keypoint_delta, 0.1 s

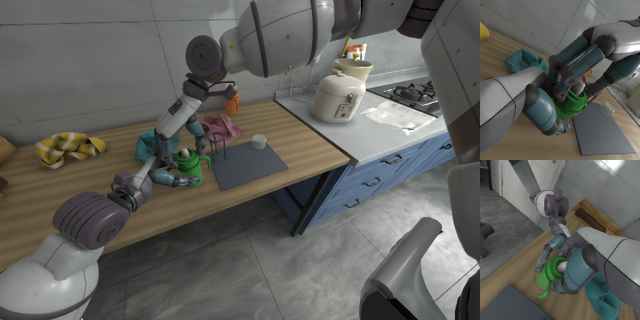R -157 315 343, 0 100 0, -84 0 -55, 57, tips 18 18 153, 31 96 154, 6 96 154. L -163 378 347, 75 48 46, 53 0 -85, 60, tips 21 -15 153, 30 -94 155, 7 -95 155. Base. Camera 429, 0 69 72, 100 0 0

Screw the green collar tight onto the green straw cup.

R500499500493501475503500525t507525496i499485497m501490498 L500501499492501515506500489t502458490i499526494m500516495 B500500500
